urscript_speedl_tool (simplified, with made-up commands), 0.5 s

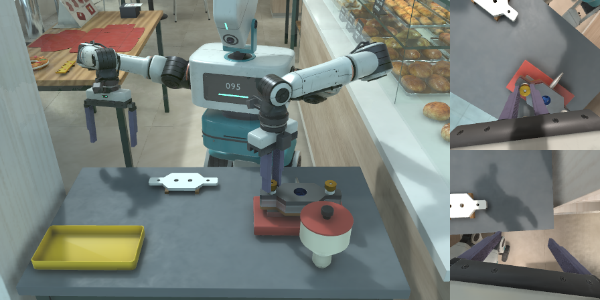R -373 694 1213, -3 99 -13, -97 0 23, 128. L 101 665 919, 0 100 0, 75 0 66, 27. Base. Camera 788, -1 52 85, 100 3 0

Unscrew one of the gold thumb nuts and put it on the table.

right: speedl(in_tool([0.000, 0.000, 0.000, 0.00, 0.00, 0.00]), a=5)
right: rq_move(0)
left: speedl(in_tool([0.000, -0.001, 0.000, -0.01, 0.00, -0.04]), a=5)
left: rq_move(171)
set_base([0.000, 0.000, 0.000])
